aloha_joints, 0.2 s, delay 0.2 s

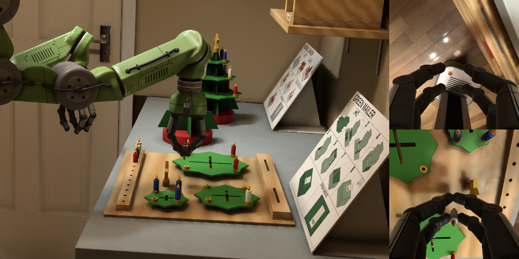R joints 4 3 67 41 122 146 -30, 554 -229 105, -1 1 -100, -85 53 2, 0, tips 18 -8 146, 18 5 146, -18 12 147, -18 -13 147. L joints 0 -30 77 65 122 145 -128, 440 201 63, 0 1 -100, 35 -94 -1, 26, tips 18 21 146, 18 -21 147, -18 -21 147, -18 21 147. Torso joints 687. Base. Camera -269 -1545 578, 52 81 -26, 85 -53 6
[0.004, -0.530, 1.337, 1.135, 2.122, 2.536, -2.236, 0.21, 0.018, 0.021, 0.146, 0.018, -0.021, 0.147, -0.018, -0.021, 0.147, -0.018, 0.021, 0.147, 0.069, 0.053, 1.170, 0.713, 2.129, 2.545, -0.526, 0.00, 0.018, -0.008, 0.146, 0.018, 0.005, 0.146, -0.018, 0.012, 0.147, -0.018, -0.013, 0.147, 0.687, 0.000, 0.000, 0.000]

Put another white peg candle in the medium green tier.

[0.004, -0.531, 1.338, 1.135, 2.121, 2.537, -2.236, 0.21, 0.018, 0.021, 0.146, 0.018, -0.021, 0.147, -0.018, -0.021, 0.147, -0.018, 0.021, 0.147, 0.214, 0.387, 0.851, 0.602, 2.275, 2.338, -0.521, 0.00, 0.018, -0.005, 0.145, 0.018, 0.002, 0.145, -0.018, 0.005, 0.144, -0.018, -0.007, 0.145, 0.687, 0.000, 0.000, 0.000]
